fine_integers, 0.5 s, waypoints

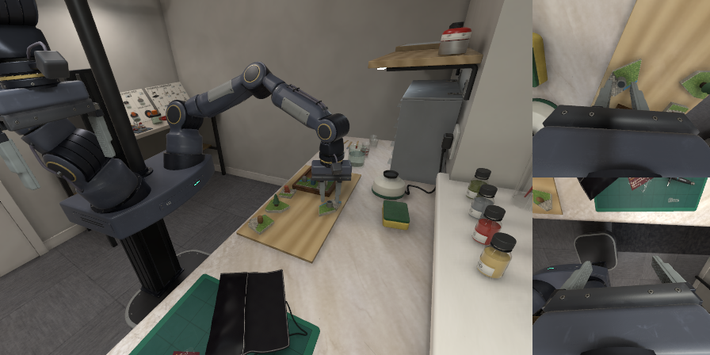R 313 -326 1117, 0 0 -100, 0 -100 0, 110. L 645 131 831, 0 0 -100, -97 -25 0, 32. Base. Camera 762 -512 1253, -41 79 -47, 90 42 -9
31329,-32564,111739,-31414,0,32,11000,64512,13060,83072,24810,-19270,18,3217,0,0,0

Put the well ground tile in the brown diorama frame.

31329,-32585,111733,-31417,1,20,11000,64531,13027,81407,24812,-19274,47,3217,-9,0,1
